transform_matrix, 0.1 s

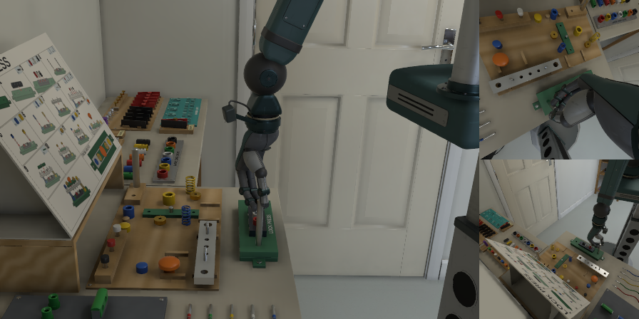R 99 452 106, -59 -10 -80, 79 14 -60, 6, tips 14 34 124, 25 58 125, 6 51 123. Base. Camera -768 759 558, 89 -27 -37, -28 -96 3
matrix: -0.169 0.788 -0.593 0.099 0.986 0.139 -0.096 0.452 0.006 -0.600 -0.800 0.106; gripper: 0.006; thumb: 0.014 0.034 0.124; index: 0.025 0.058 0.125; middle: 0.006 0.051 0.123
base: 0.000 0.000 0.000

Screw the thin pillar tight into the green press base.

matrix: 0.330 0.755 -0.567 0.098 0.944 -0.265 0.196 0.453 -0.002 -0.600 -0.800 0.106; gripper: 0.000; thumb: 0.016 0.049 0.118; index: 0.023 0.050 0.122; middle: 0.006 0.046 0.121
